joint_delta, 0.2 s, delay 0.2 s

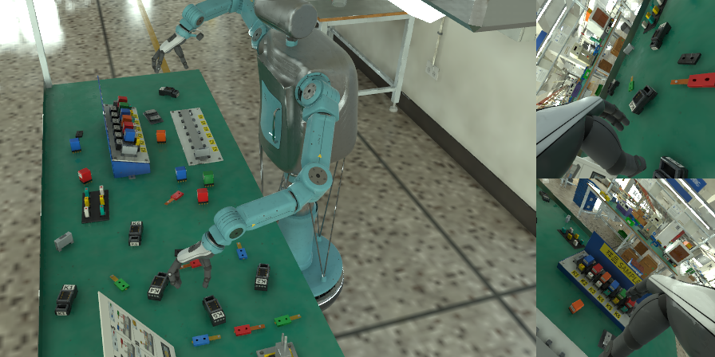R joints 41 102 -27 130 80 -60 40, 407 -391 1076, 0 0 -100, 100 0 0, 96, tips 15 -12 123, 21 106 124, 4 106 125. L joints 44 57 -26 61 73 -52 -45, 568 556 876, 10 23 -97, -92 40 0, 58, tips 15 -10 124, 21 -83 125, 4 -83 125. Torso joints 310. Base. Camera 759 1586 1993, -30 -75 -59, -94 35 3

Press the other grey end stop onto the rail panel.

R498495503498498496500500t500500500i500500500 L502498499497498501499501t500500500i500500500m500500500 B506504480
